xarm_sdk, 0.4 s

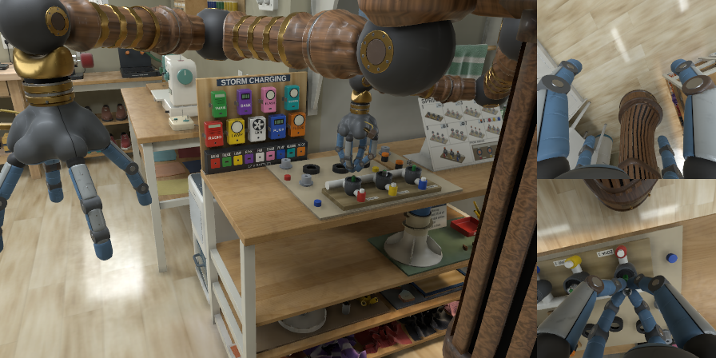R 517 -268 130, 0 0 -100, 97 24 0, 12, tips 0 -14 178, 16 -1 179, 0 18 178, -16 0 178. L 376 624 327, -1 0 -100, 100 -1 -1, 195, tips 0 110 179, 110 0 179, 0 -110 179, -110 0 179. Camera -231 768 639, 68 -60 -41, -66 -75 0
right.set_servo_cartesian([516.9, -268.0, 129.9, 179.9, 0.0, 103.6])
right.set_gripper_position(54)
right.move_thumb(0.0, -14.3, 178.2)
right.move_index(15.5, -0.6, 178.7)
right.move_middle(0.0, 17.7, 178.1)
right.move_ring(-16.3, 0.2, 178.2)
left.set_servo_cartesian([375.7, 624.3, 326.6, -179.7, 0.0, 89.3])
left.set_gripper_position(850)
left.move_thumb(0.0, 109.7, 178.9)
left.move_index(109.8, 0.0, 178.8)
left.move_middle(0.0, -109.8, 178.8)
left.move_ring(-109.8, 0.0, 178.8)

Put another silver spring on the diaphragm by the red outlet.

right.set_servo_cartesian([514.7, -269.6, 128.9, 180.3, 0.0, 103.6])
right.set_gripper_position(0)
right.move_thumb(0.0, -7.0, 174.0)
right.move_index(3.5, 1.4, 171.7)
right.move_middle(0.0, 6.6, 171.8)
right.move_ring(-5.2, 0.1, 172.0)
left.set_servo_cartesian([375.8, 624.3, 326.5, -179.7, 0.0, 89.3])
